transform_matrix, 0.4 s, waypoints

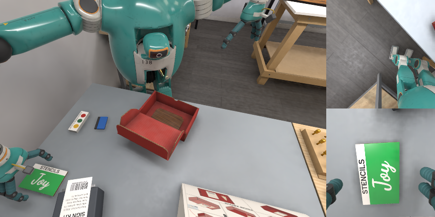R 488 -507 78, 1 1 -100, 87 -49 0, 105, tips 0 -61 146, 12 61 147, -12 61 147. L 249 335 304, -1 0 -100, 18 -98 0, 126, tips 0 88 137, 12 -88 138, -12 -87 138. Base. Camera 739 -158 607, -60 20 -78, 29 96 2
right matrix: 0.486 0.874 0.009 0.488 0.874 -0.487 0.010 -0.507 0.013 0.002 -1.000 0.078; gripper: 0.105; thumb: 0.000 -0.061 0.146; index: 0.012 0.061 0.147; middle: -0.012 0.061 0.147
left matrix: 0.984 0.176 -0.010 0.249 0.176 -0.984 0.003 0.335 -0.009 -0.004 -1.000 0.304; gripper: 0.126; thumb: 0.000 0.088 0.137; index: 0.012 -0.088 0.138; middle: -0.012 -0.087 0.138
base: 0.000 0.000 0.000

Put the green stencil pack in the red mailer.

right matrix: 0.486 0.874 0.011 0.485 0.874 -0.486 0.009 -0.510 0.014 0.005 -1.000 0.032
left middle: -0.012 -0.087 0.139
